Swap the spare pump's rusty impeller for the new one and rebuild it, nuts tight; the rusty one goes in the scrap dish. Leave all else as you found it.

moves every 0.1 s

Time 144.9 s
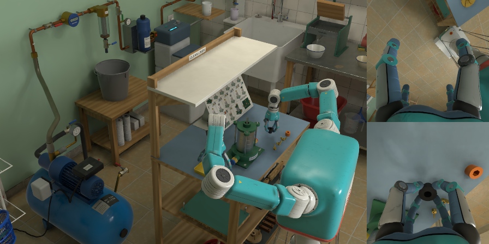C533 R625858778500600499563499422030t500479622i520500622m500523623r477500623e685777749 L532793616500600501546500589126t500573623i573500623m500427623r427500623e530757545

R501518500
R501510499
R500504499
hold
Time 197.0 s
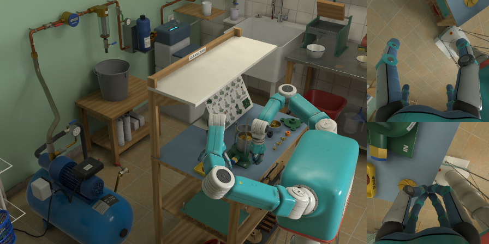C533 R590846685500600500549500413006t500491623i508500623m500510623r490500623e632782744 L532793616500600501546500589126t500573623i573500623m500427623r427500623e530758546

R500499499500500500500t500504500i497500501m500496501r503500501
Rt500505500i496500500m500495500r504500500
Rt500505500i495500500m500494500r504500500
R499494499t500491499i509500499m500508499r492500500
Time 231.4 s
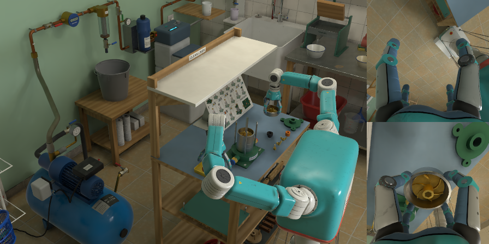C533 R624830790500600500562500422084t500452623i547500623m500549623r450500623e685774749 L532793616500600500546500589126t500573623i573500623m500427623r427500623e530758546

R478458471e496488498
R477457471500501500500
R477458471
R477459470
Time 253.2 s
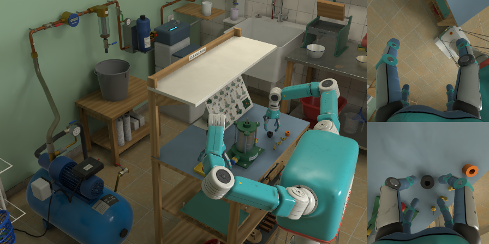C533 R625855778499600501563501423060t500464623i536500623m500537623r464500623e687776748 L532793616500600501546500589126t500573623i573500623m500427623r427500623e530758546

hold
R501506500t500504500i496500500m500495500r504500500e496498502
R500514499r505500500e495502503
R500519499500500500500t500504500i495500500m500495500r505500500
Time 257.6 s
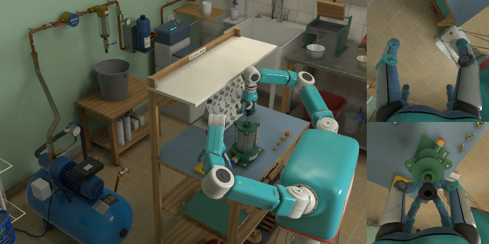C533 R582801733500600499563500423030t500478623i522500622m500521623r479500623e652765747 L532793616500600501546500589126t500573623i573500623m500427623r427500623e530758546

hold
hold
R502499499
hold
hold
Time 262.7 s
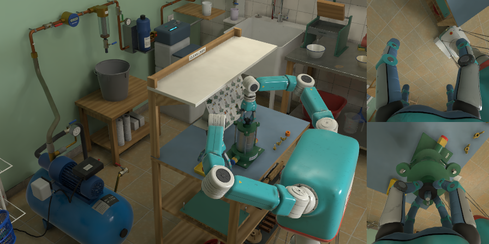C533 R582815733500600500563500423030t500478623i522500622m500522624r479500623e653769749 L532793616500600501546500589126t500573623i573500623m500427623r427500623e530757545

Rm498487495
R500499500m498488495
R500501500499500500500m498488495
R500502500m498487495
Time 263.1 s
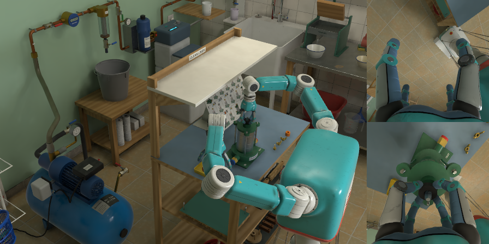C533 R582815733500600500563500423030t500478623i522500622m500522624r479500623e653770749 L532793616500600501546500589126t500573623i573500623m500427623r427500623e530757545

R500503499m498487495
R501503499m498487495
R501502500m498487495
R501502500t500510496i488500495m498486494r515500493
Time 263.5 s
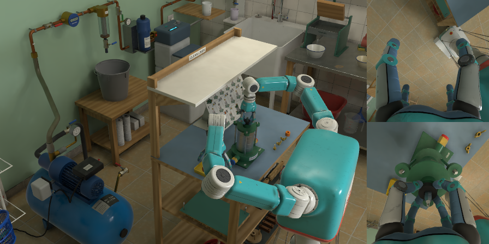C533 R582816733500600499563499423030t500478623i522500622m500521624r479500623e653770749 L532793616500600501546500589126t500573623i573500623m500427623r427500623e530757545

Rt500511495i486499494m498484493r516499492
Rt500512495i484499494m498483493r518499492
R500502500i484499493m498483493
Rm498483493
R500501500m498483493
R500498500m498483493
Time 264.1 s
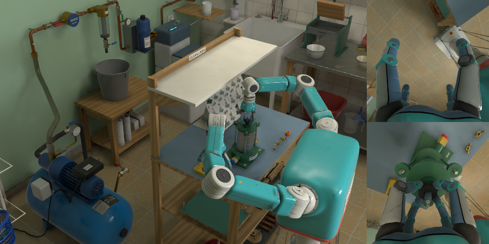C533 R582816733500600499563499423030t500478623i522500623m500521623r479500623e653770749 L532793616500600501546500589126t500573623i573500623m500427623r427500623e530757545

R501496500i485499493m498483493r517499492
Rt500510495i487499494m498485494r515499493
Rt500509496i490499496m498488495r513499494
Rm498488495
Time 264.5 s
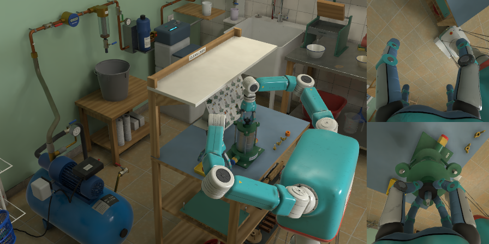C533 R582815733500600499563499423030t500478623i522500623m500521624r479500623e653770749 L532793616500600501546500589126t500573623i573500623m500427623r427500623e530757545

Rm498488495
R500499500m498488495
R500501500m498487495
R500502500500500499500m498487495
R500503500m498487495
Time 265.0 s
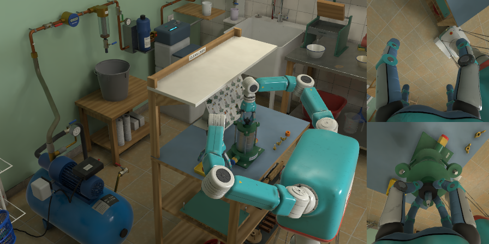C533 R582816733500600499563499423030t500478623i522500623m500522624r479500623e652770749 L532793616500600501546500589126t500573623i573500623m500427623r427500623e530757545

Ri489500495m498487495r514500494
R500502500t500510496i487500494m498485494r515500493
Rt500511495i485500493m498484493r517500492
Rt500512495i484500493m497483493
R500502500m497483493
R500501500m497483493
R500498500m497483493
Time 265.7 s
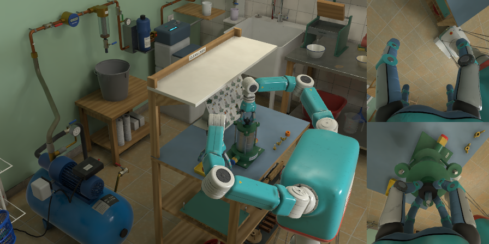C533 R582816733501600499563498423030t500478623i522500622m500521623r479500623e652770749 L532793616500600501546500589126t500573623i573500623m500427623r427500623e530757545

R500496500m497483493
Rt500510496i487500495m498485494r515500493
Rt500509497i489500496m498487495r514500494
Ri490500496m498487495r513500494
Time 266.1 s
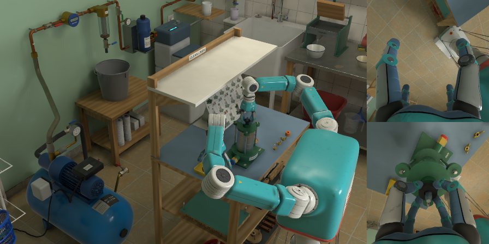C533 R582815733501600499563498423030t500478623i522500622m500522624r479500623e652770749 L532793616500600501546500589126t500573623i573500623m500427623r427500623e530757545

Rt500508496m498487495
R501499499t500509496i489500495m498486494r514500494
R501501499501500501500t500510495i487500494m498484493r515500493
R501502499t500509496i489500495m498486494r514500494
R501502499i490500496m498487495r513500494
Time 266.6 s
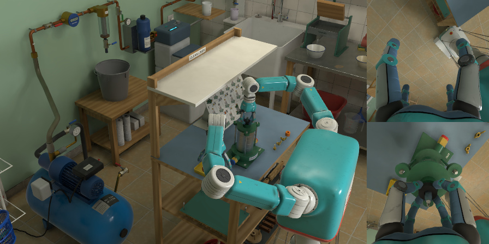C533 R582816733500600500563500423030t500478623i522500622m500521623r479500623e653770749 L532793616500600501546500589126t500573623i573500623m500427623r427500623e530757545

R501502500t500510496i488500495m498486495r514500494
R501502500t500511495i486500494m498485494r516500493
Rt500512495i484500493m497483493r517500492
Rm497483493
Rm497483493
R501501500m497483493
R501498500m497483493
R501496500m497483493
Rt500510496i487500495m498485494r515500493
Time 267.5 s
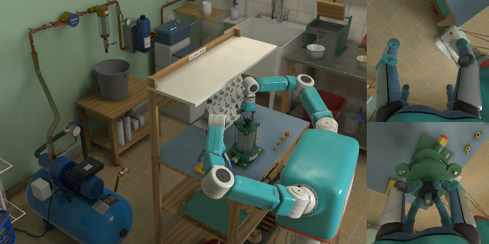C533 R582816733500600499563500423030t500478623i522500622m500521623r479500623e653770749 L532793616500600501546500589126t500573623i573500623m500427623r427500623e530757545

Rt500508496i490500496m498488495r513500494
Rm498488495
R501499499m498488495
Rt500509497m498488495
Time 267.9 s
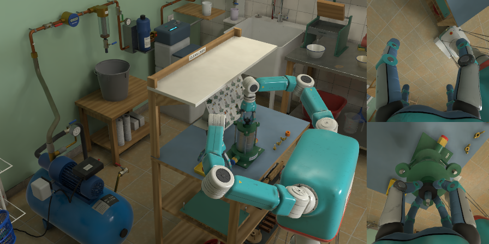C533 R582815733500600500563500423030t500478622i522500622m500521624r479500623e653770749 L532793616500600501546500589126t500573623i573500623m500427623r427500623e530757545

R501501499m498488495
R501502499m498488495
R500503499m498488495
Rm498488495
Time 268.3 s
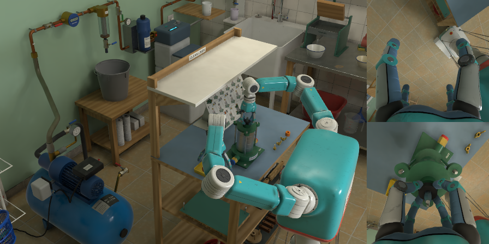C533 R582816733500600500563500423030t500478623i522500622m500521624r479500623e653770749 L532793616500600501546500589126t500573623i573500623m500427623r427500623e530757545

Rt500510496i488500496m498486495r515500494
Rt500511496i486500495m497484494r516500493
Rt500512495i484500494m497483493r517500492
R501502499m497483493
Rm497483492
Rm497483493
Rt500506498i492500497m499491497r509500497
R500501499t500501500i500500501m500500501r501500500
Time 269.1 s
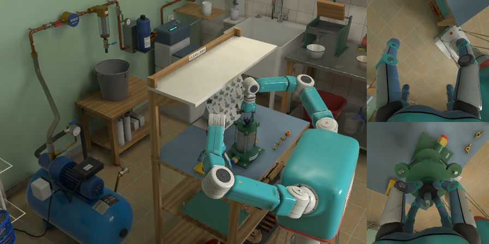C533 R582816733500600500563500423030t500478623i522500622m500521624r479500623e653770749 L532793616500600501546500589126t500573623i573500623m500427623r427500623e530757545

Rt500499500i502500500m500502500r499500500
Rt500497500i503500500m500503500r497500500
R501496499t500496499i504500500m500504499r496500499
R501487500t500492500i509500501m500510500r491500500
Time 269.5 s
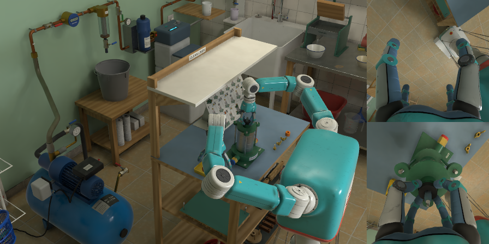C533 R582816732500600500563500423036t500474623i525500622m500524624r476500623e653770749 L532793616500600501546500589126t500573623i573500623m500427623r427500623e530757545

R502473501t500493500i509500501m500509500r491500500
R505462501i506500500
R515466508i503500500m500503499
R529480518
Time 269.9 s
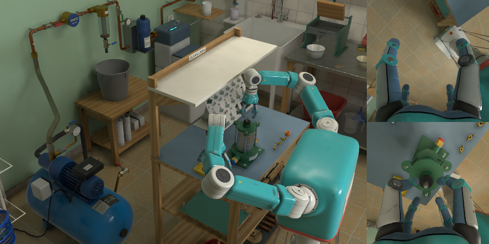C533 R584803734500600500563500423052t500468623i532500623m500533624r468500623e655766748 L532793616500600501546500589126t500573623i573500623m500427623r427500623e530757545

R540492525
R545498528
R546501529
R546505529
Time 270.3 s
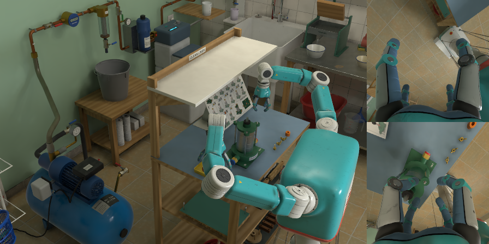C533 R602802747500600500563500422052t500468623i532500623m500533623r467500623e673765749 L532793616500600501546500589126t500573623i573500623m500427623r427500623e530757545

R545511528
R544518527
R540525525
R536532523
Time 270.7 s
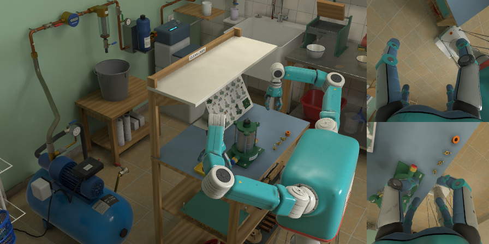C533 R620810760500600499563500423052t500468623i532500623m500533623r467500623e691765745 L532793616500600501546500589126t500573623i573500623m500427623r427500623e530757545

R534536522
R533537521
R533538520
R532539520
